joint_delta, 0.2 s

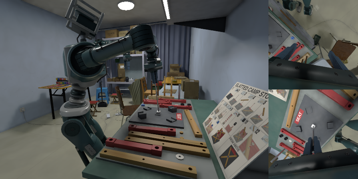R joints 109 46 -101 110 96 -84 -37, 452 -175 258, 14 1 -99, -97 -18 -14, 7. L joints -24 128 36 115 -56 82 -138, 379 279 336, 0 0 -100, 0 100 0, 110. Torso joints 423. Base. Camera 81 -935 375, 28 94 -19, 96 -29 -3

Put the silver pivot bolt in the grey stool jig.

R505488491498500513514493 B500500500
